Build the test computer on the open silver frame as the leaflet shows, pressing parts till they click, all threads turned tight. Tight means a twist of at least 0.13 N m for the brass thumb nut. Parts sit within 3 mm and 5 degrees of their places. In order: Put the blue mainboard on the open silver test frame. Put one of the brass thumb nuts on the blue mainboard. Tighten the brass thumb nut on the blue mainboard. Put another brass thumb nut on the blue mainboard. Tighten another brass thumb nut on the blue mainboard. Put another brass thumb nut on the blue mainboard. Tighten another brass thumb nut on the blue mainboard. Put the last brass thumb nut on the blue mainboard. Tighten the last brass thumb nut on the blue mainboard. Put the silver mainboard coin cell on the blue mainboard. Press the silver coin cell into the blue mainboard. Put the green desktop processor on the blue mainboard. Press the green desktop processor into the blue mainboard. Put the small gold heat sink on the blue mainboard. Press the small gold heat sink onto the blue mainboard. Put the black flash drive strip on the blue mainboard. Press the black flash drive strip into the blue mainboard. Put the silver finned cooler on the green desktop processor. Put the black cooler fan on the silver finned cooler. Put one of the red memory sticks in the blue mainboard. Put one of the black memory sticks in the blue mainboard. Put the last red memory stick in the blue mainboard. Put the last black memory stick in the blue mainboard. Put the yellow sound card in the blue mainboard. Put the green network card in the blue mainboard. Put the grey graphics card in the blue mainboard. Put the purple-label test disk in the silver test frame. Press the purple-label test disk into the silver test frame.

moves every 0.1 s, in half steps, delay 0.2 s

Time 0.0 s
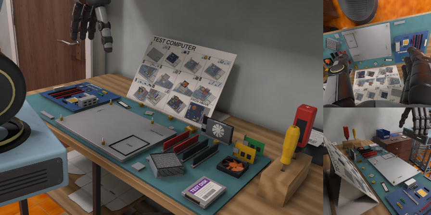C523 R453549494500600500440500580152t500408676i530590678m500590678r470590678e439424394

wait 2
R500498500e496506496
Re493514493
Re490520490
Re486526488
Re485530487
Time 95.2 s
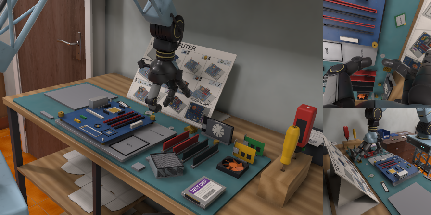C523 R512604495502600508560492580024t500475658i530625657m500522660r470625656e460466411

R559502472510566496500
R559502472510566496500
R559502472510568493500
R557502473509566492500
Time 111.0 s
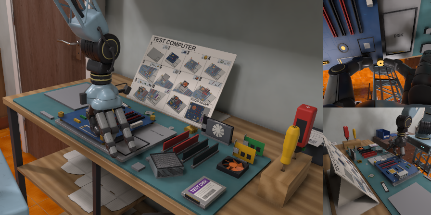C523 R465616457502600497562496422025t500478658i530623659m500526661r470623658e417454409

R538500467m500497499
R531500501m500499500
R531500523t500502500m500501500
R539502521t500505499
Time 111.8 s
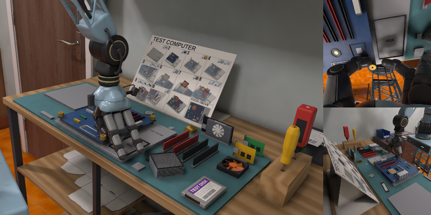C523 R471616457502600497562496422023t500475658i530623659m500522660r470623658e420455410

R474498478t500499500
R464500476t500498500m500497499
R480500473m500495499
R517500457m500493498
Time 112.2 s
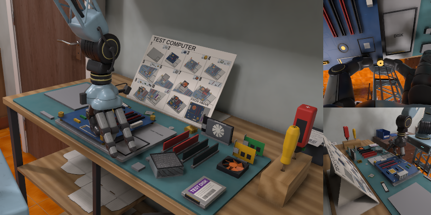C523 R465616457502600497562496422025t500478657i530623659m500526661r470623658e417454409

R538500467m500497499
R531500501m500499500
R531500523t500502500m500501500
R540502522t500504499
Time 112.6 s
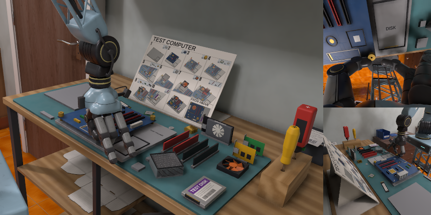C523 R466616451502600497563497422024t500473658i530623659m500520660r470623658e418453404

R522502526t500506498
R485502539t500508497
R465500533
R469500499t500501500
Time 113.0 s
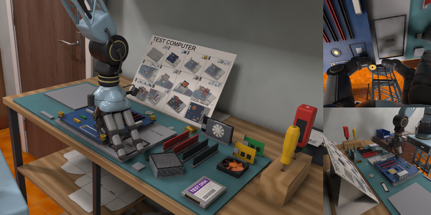C523 R471616457502600497562496422023t500475658i530623659m500521660r470623658e420454409

R474498478
R464500476t500498501
R481500474m500495499
R515500458t500499500m500494498
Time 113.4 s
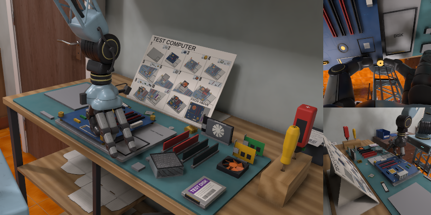C523 R465616457502600497562496422025t500477658i530623659m500526661r470623658e418454409

R535498467m500497499
R531500498
R521500519m500501500
R515502513t500504499
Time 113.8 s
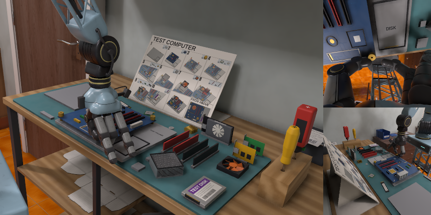C523 R466616451502600497563497422024t500473659i530623659m500521660r470623658e418453404

Rt500505498
R507500499t500507498
hold
R516500502t500508497
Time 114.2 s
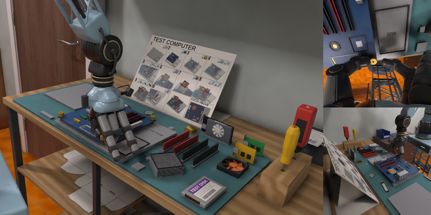C523 R468616454502600497563496422027t500472659i530623659m500522660r470623658e419453407

R530500508t500509497
R519500523t500511496
R485502539t500511496
R465500530t500506498
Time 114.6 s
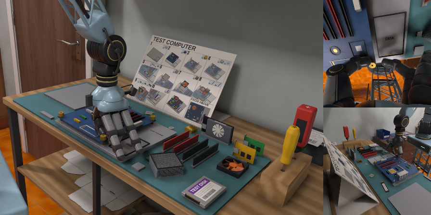C523 R471616456503600497562496422025t500474659i530623659m500522660r470623658e420454408

R469500499t500498501
R474498478t500495502
R464500476
R480500473m500495499
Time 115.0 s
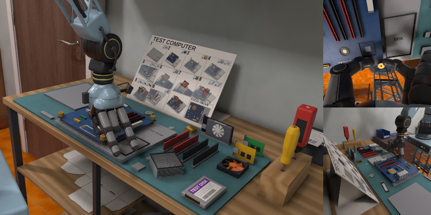C523 R467616459503600497562496422021t500480657i530623659m500525661r470623658e418455410

R517500457
R538500467
R531500501m500499500
R531500523m500501500
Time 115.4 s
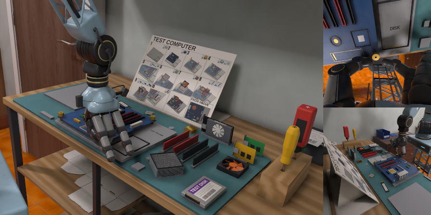C523 R466616451502600497562496422022t500476658i530623659m500521660r470623658e418453405

R540502522t500504499m500501500
R522500526t500506498
R486500541t500508497
R465500533t500505498
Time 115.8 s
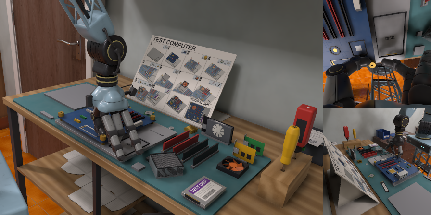C523 R471616455502600497563496422026t500472660i530623659m500522660r470623658e420454408

R467502501t500501500
R472500477t500499500
R464500476m500497499
R481500474t500499500
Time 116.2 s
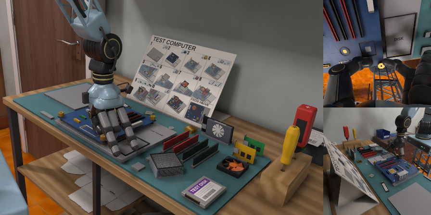C523 R466616459503600497562496422024t500478658i530623659m500525661r470623658e418455410

R517500457m500494498
R536498466
R531498501m500499500e505506514
R531500523
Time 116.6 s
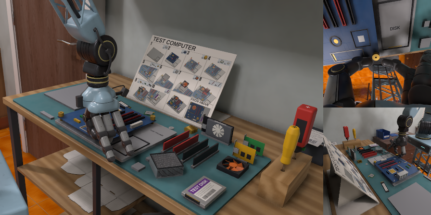C523 R466616451502600497562496422022t500476658i530623659m500521660r470623658e418453405

R539502524m500501500
R522500526t500506498
R486500541t500507497
R465500533t500505498
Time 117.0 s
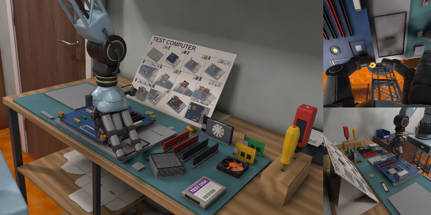C523 R471616455502600497562496422026t500472659i530623659m500521660r470623658e419454408

R469500499t500501500
R472500477
R462500475t500499500m500497499
R481500474m500495499
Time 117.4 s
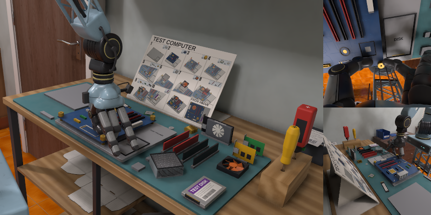C523 R467616459503600497562496422024t500478657i530623659m500525661r470623658e417455410

R515500458t500499500m500494498
R536500468
R533500499m500499500
R532500522m500501500
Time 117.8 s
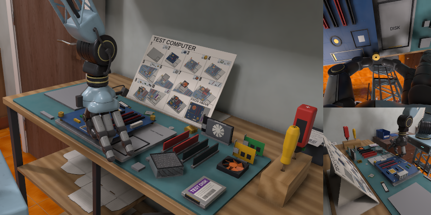C523 R465616452502600497562496422021t500476657i530623659m500521660r470623658e417453405

R545502527
R532502522t500505499
R502502520t500508498
R478500512499500499500t500507498
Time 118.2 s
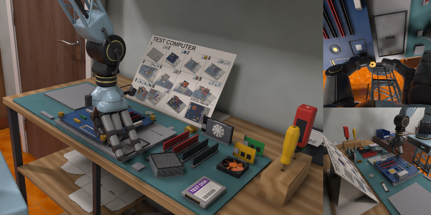C523 R471616455503600497563496422027t500471659i530623659m500521660r470623658e419454408

R472500496496500496500t500503499
R481500488496500496500t500499500
R492500494
hold
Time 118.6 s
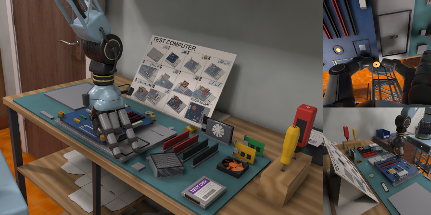C523 R468616456504600495562493422020t500478657i530623659m500522660r470623658e417455410

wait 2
R499502499
Rt500502500i500502498m500499500
R499502499499502501500t500505500m500495500
hold
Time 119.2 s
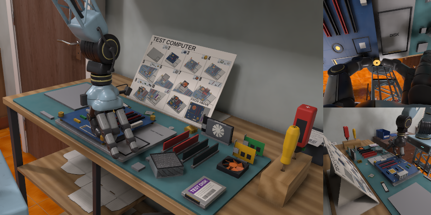C523 R467616456505600495562493422022t500476658i530623659m500522660r470623658e416454410

R500500500500500500500i500502498m500495500
Rt500498500m500500501
Rt500505497i500501499m500490495r500499500
Rt500512493i500497502m500480488r500496503
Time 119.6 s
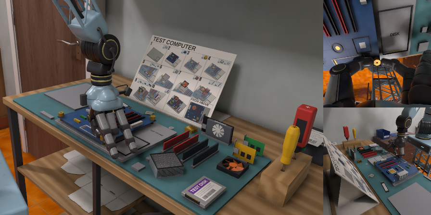C523 R467616456504600494562493422015t500480658i530622659m500518660r470623658e416454410

Rt500517490i500494505m500474482r500493506
Ri500492506m500475484r500493505
Rt500517491i500494504m500474484r500495504
Ri500496503r500495503
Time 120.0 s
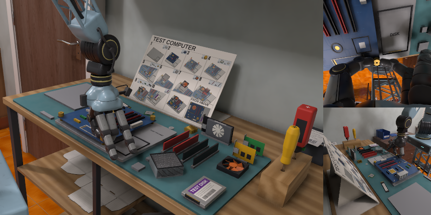C523 R467617456504600494562493422012t500481657i530616664m500515659r470616664e416455410

Rt500514493i500498501m500478487r500493505
Rt500510495i500498501m500483491r500492505
Rt500507497i500498501m500488494r500492505
Ri500496502r500498501
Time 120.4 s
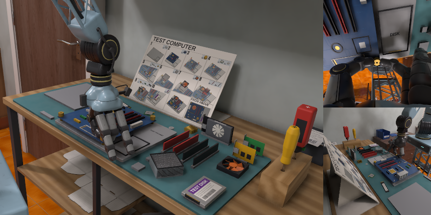C523 R467617456504600494562493422011t500481657i530608671m500516659r470609669e416455410

Rr500499501
hold
Ri500497502r500499500
Ri500497502r500503498
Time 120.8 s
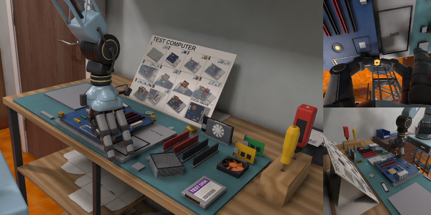C523 R467616456504600494562493422012t500481657i530603673m500516660r470604673e416454410

hold
R501500499500502500500i500500499
R501500499500514500500
R501500499500528500500t500509496i500500499m500486493
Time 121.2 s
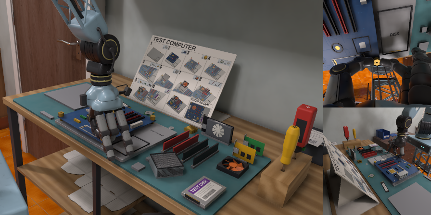C523 R467616456504600494562493422012t500481657i530600675m500516660r470603674e416454410

R500500500500536500500t500510495i500496502m500483491
R501500499500538500500t500512494i500494503m500481489
R501500499500536500500t500514492i500495502m500479487r500503498
R501500499500536500500t500515491m500477485
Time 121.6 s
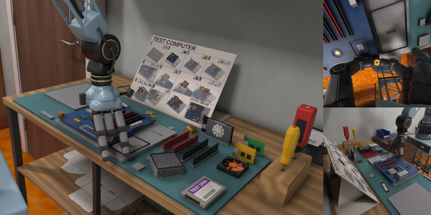C523 R467616456503600493547493412011t500481657i530600674m500515660r470605672e415455411

R499500499500536500500t500517490m500475483
R499500499500536500500
R500500500500536500500m500475484
R499498499500538500500
